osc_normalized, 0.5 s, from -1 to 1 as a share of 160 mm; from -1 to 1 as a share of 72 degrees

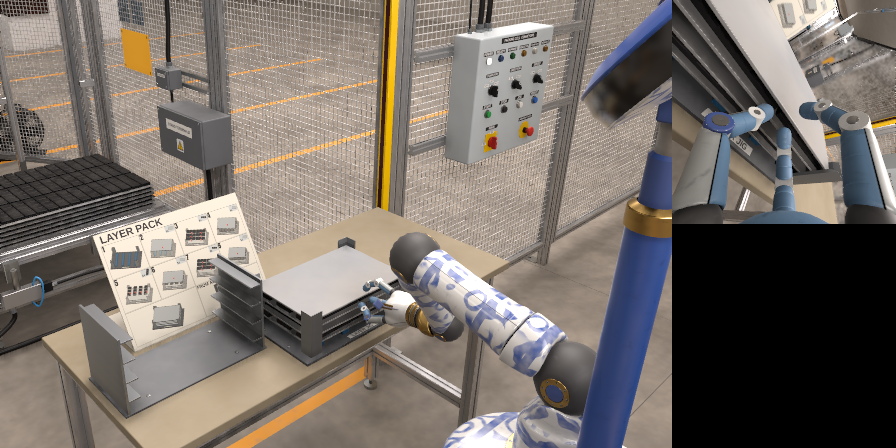R 689 -191 888, 98 1 -19, 10 -87 49, 30, tips 0 -22 147, 23 14 146, -17 10 147. Base. Camera -311 844 1773, 67 -61 -43, -67 -74 1

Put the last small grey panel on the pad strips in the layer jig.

[-0.355, -0.003, 0.236, 0.000, 0.000, 0.000, -0.09, 0.000, -0.142, 0.001, 0.112, 0.064, 0.002, -0.133, 0.079, 0.000, 0.000, 0.000, 0.000]
